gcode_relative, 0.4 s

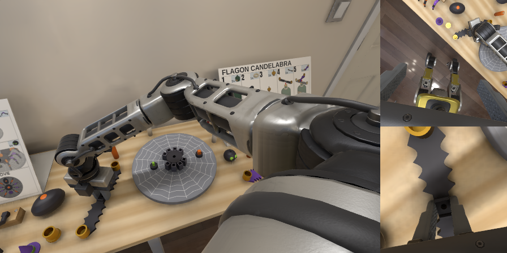R 484 -88 793, 0 0 -100, -80 -59 0, 21. L 399 64 1299, 0 0 -100, 0 -100 0, 110. Base. Head -48 41. Camera 96 -63 1318, 50 -56 -66, -74 -67 0

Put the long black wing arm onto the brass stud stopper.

T1 G91 G1 X0.1 Y-0.1 Z35.9 A0.0 B0.0 C0.0 S13.6
